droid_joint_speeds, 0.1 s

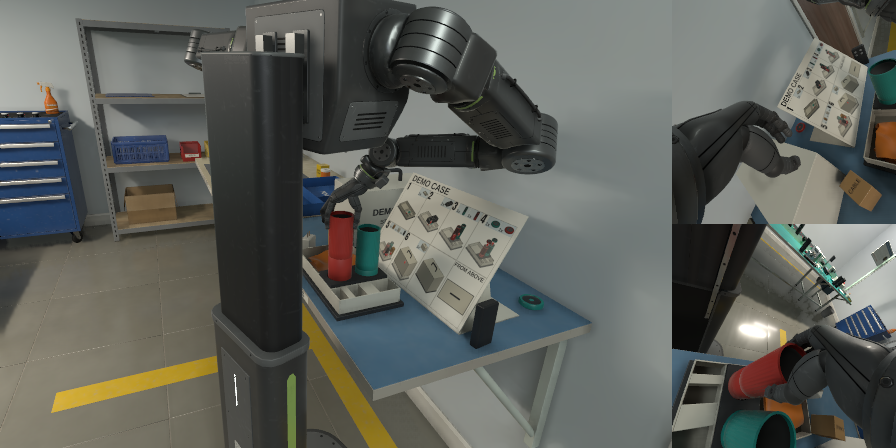R joints 62 15 -110 122 65 -49 -24, 175 76 1000, 4 0 -100, -67 74 -3, 52, tips 12 11 104, 18 76 107, 3 77 105, -10 72 102, -23 74 92. L joints 72 98 -94 118 -52 36 115, 383 328 1122, 11 -17 -98, -53 82 -20, 27, tips 13 -19 104, 20 -59 106, 5 -59 105, -8 -34 55, -18 -33 50. Torso joints 921. Base. Camera -456 -608 1357, 62 70 -36, 75 -66 3

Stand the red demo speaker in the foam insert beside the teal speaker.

[0.00, 0.02, 0.01, 0.05, -0.07, 0.00, 0.03, 0.54, 0.000, 0.000, 0.000, 0.000, 0.000, 0.000, 0.000, 0.000, 0.000, 0.000, 0.000, 0.000, 0.000, 0.000, 0.000, 0.00, 0.00, 0.00, 0.00, 0.00, 0.00, 0.00, 0.66, 0.000, 0.000, 0.000, 0.000, 0.000, 0.000, 0.000, 0.000, 0.000, 0.000, 0.000, 0.000, 0.000, 0.000, 0.000, 0.000, 0.000, 0.000, 0.00]
